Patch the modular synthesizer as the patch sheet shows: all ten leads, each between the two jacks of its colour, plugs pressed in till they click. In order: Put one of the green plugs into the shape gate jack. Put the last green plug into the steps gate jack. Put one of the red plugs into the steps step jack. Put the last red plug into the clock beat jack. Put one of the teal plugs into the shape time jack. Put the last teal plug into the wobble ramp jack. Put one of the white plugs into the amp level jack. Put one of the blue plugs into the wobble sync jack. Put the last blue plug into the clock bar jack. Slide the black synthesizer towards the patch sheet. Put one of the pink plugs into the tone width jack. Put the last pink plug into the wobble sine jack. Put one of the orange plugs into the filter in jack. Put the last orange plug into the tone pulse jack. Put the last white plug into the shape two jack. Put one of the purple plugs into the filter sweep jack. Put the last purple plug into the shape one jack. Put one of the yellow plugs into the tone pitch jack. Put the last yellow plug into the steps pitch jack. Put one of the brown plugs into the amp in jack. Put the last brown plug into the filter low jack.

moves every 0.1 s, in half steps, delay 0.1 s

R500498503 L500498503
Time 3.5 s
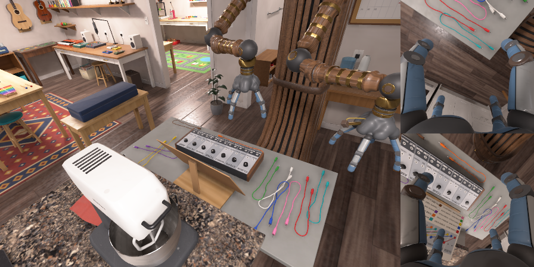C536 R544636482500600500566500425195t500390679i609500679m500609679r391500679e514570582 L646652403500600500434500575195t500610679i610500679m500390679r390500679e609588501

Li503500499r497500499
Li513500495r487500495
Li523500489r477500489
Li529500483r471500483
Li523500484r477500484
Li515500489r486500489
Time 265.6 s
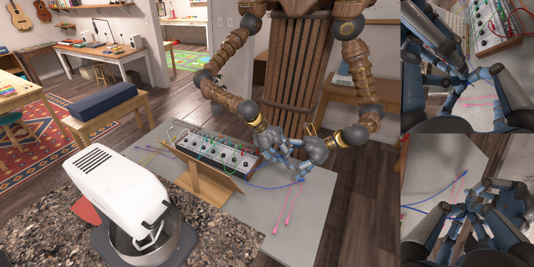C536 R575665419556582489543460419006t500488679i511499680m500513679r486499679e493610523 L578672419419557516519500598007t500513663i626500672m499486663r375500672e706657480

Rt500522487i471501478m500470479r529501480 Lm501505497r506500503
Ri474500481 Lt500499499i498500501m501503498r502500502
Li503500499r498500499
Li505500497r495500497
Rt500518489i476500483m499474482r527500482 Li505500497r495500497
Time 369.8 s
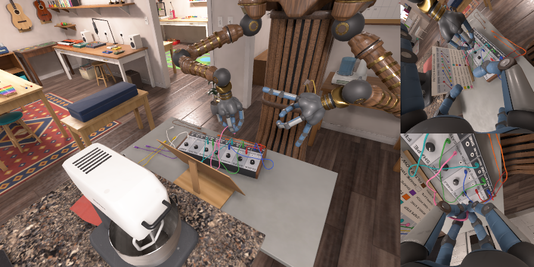C536 R531664478514599492598485489005t500488677i512500679m499512678r488500678e463592571 L572629438427557538546500589044t500532663i646500657m500468663r355500658e716625442

R540558576506446521500t498519488
R533568566507448519500t498519487m501471479
R522580545507460514500t498521486i463500471m501469477r530500478
R511582522504476509500t498524483i459500466m501465473r534500474
R504564507502488504500t498527481i456500462m501462469r537500470
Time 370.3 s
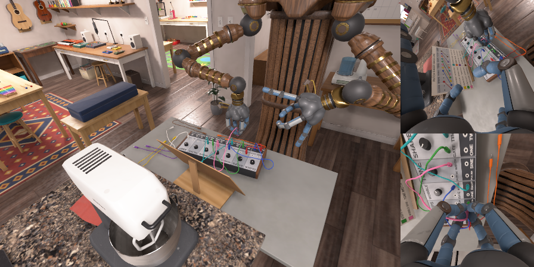C536 R537684492501600499596500529005t500488678i512500679m499512678r487500678e465594565 L572629438427557538546500589044t500532663i646500657m500468663r355500658e716625442

R502540504t498526481i457500463m501463470r536500471
R502518504t498521486i463500471m501469478r529500479
Rt498519487i464499473m501471479r527500481
Rt498519487
Rt498520487
Rt498520487
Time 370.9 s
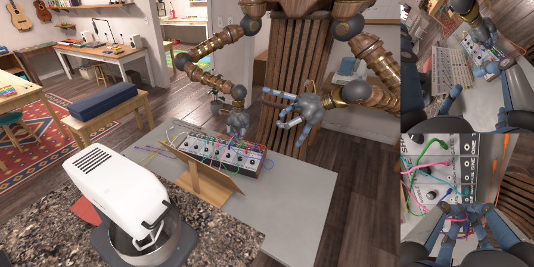C536 R538690493500600500595500530005t500488678i512500679m499512678r487500678e466596564 L572629438427557538546500589044t500532663i646500657m500468663r355500658e716625442

Rt498520487
R499506503t498520487
R497520504498500501500t498520487
R497526504496500500500t498520487
R497522504t497520487
R499516503t497520487
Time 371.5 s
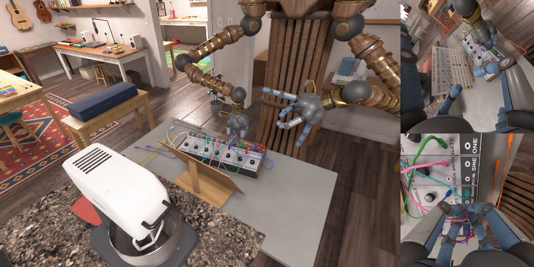C536 R537695493500600498595500530005t500488678i512500679m499512678r487500678e466599566 L572629438427557538546500589044t500532663i646500657m500468663r355500658e716625442

R503510501t497520487
R504506500t497520487
R504504500i467500476m501470479r530500478
R503504501
R501506502t500523485i463500472m501466475r534500474
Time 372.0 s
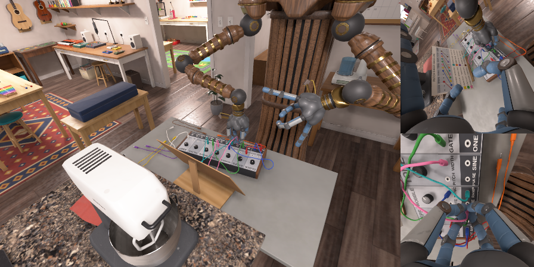C536 R538697492500600498595501530005t500488678i512500679m499512678r487500678e467600566 L572629438427557538546500589044t500532663i646500657m500468663r355500658e716625442

R499510503t500525482i459500468m501463471r537500470
Rt500528479i456500463m501460466r541500465
R500506500
hold
hold
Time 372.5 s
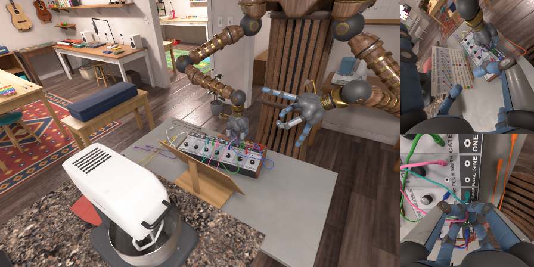C536 R537698493500600498595500530004t500488677i512500679m499512677r488500678e467601566 L572629438427557538546500589044t500532663i646500657m500468663r355500658e716625442

hold
R501506502t500532476i452500456m501455460r545500459
R501510502t500534472i448500450m501452454r548500453
R500512500t500535471i448500449m501451453r549500452
R500516500
R501518502
